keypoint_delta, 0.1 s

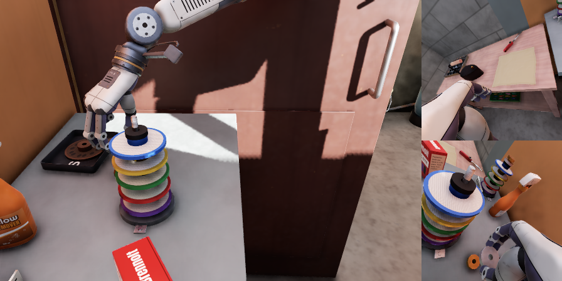R -191 324 538, -2 100 -2, -64 -2 -77, 33, tips 16 24 124, 24 71 125, 6 73 125, -10 41 59, -21 40 53. L 246 194 -19, 0 100 0, 85 0 53, 96, tips 15 12 123, 21 -106 124, 4 -106 125, -13 -107 122, -28 -104 102. Base. Camera 410, -1 52 85, 100 1 0

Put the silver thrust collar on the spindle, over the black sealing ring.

R500446499488500490512500510t500513497i499495499m500493498r500501498l500501498 L500500500 B500500500
